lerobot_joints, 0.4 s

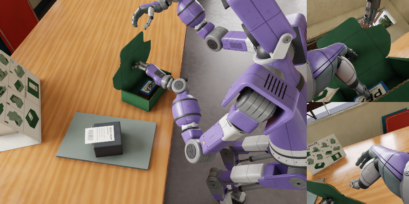R joints 90 17 -3 68 55 -81 26, 704 -154 1015, 1 77 -63, 100 -3 -1, 46, tips 15 16 125, 21 78 125, 4 77 126, -12 78 122. L joints 51 13 -45 107 -39 -49 57, 598 -9 850, 74 -10 -67, -66 9 -74, 96, tips 15 12 123, 21 -105 124, 4 -106 126, -12 -107 122. Torso joints 350. Base. Camera 89 860 1737, 32 -61 -73, -88 -48 2
{"right_j1.pos": 90.2, "right_j2.pos": 17.3, "right_j3.pos": -3.0, "right_j4.pos": 67.8, "right_j5.pos": 55.5, "right_j6.pos": -81.3, "right_j7.pos": 25.9, "right_grip.pos": 48, "right_thumb_x.pos": 14.9, "right_thumb_y.pos": 16.1, "right_thumb_z.pos": 124.7, "right_index_x.pos": 21.4, "right_index_y.pos": 77.6, "right_index_z.pos": 125.4, "right_middle_x.pos": 3.5, "right_middle_y.pos": 77.2, "right_middle_z.pos": 125.6, "right_ring_x.pos": -12.4, "right_ring_y.pos": 77.7, "right_ring_z.pos": 121.8, "left_j1.pos": 51.1, "left_j2.pos": 13.2, "left_j3.pos": -44.9, "left_j4.pos": 107.0, "left_j5.pos": -39.4, "left_j6.pos": -48.9, "left_j7.pos": 57.4, "left_grip.pos": 100, "left_thumb_x.pos": 15.2, "left_thumb_y.pos": 12.3, "left_thumb_z.pos": 122.6, "left_index_x.pos": 21.2, "left_index_y.pos": -105.4, "left_index_z.pos": 124.3, "left_middle_x.pos": 3.7, "left_middle_y.pos": -106.3, "left_middle_z.pos": 125.7, "left_ring_x.pos": -12.1, "left_ring_y.pos": -106.6, "left_ring_z.pos": 121.7, "t1.pos": 349.9, "forward.pos": 0.0, "left.pos": 0.0, "turn_left.pos": 0.0}

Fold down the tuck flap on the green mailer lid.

{"right_j1.pos": 90.1, "right_j2.pos": 12.6, "right_j3.pos": -9.4, "right_j4.pos": 71.1, "right_j5.pos": 52.5, "right_j6.pos": -77.7, "right_j7.pos": 32.3, "right_grip.pos": 48, "right_thumb_x.pos": 15.0, "right_thumb_y.pos": 15.9, "right_thumb_z.pos": 124.7, "right_index_x.pos": 21.5, "right_index_y.pos": 77.6, "right_index_z.pos": 125.4, "right_middle_x.pos": 3.6, "right_middle_y.pos": 77.2, "right_middle_z.pos": 125.6, "right_ring_x.pos": -12.4, "right_ring_y.pos": 77.7, "right_ring_z.pos": 121.7, "left_j1.pos": 50.1, "left_j2.pos": 12.8, "left_j3.pos": -44.7, "left_j4.pos": 104.6, "left_j5.pos": -41.7, "left_j6.pos": -46.6, "left_j7.pos": 59.6, "left_grip.pos": 100, "left_thumb_x.pos": 15.2, "left_thumb_y.pos": 13.2, "left_thumb_z.pos": 123.0, "left_index_x.pos": 21.2, "left_index_y.pos": -105.4, "left_index_z.pos": 124.3, "left_middle_x.pos": 3.7, "left_middle_y.pos": -106.1, "left_middle_z.pos": 125.7, "left_ring_x.pos": -12.0, "left_ring_y.pos": -106.6, "left_ring_z.pos": 121.8, "t1.pos": 350.1, "forward.pos": 0.0, "left.pos": 0.1, "turn_left.pos": 0.0}
